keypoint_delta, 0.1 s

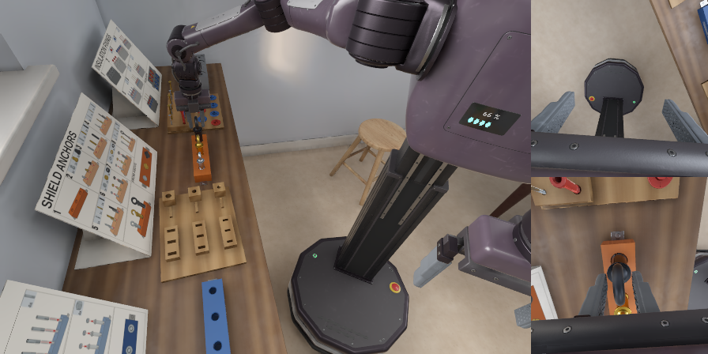R -214 619 796, 0 100 0, 97 0 22, 30. L 275 345 120, 0 100 0, -92 0 39, 110. Base. Camera 730, 4 75 67, 100 -5 0

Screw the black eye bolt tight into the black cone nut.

R500478500501500500501500500 L500500500500500500500500500
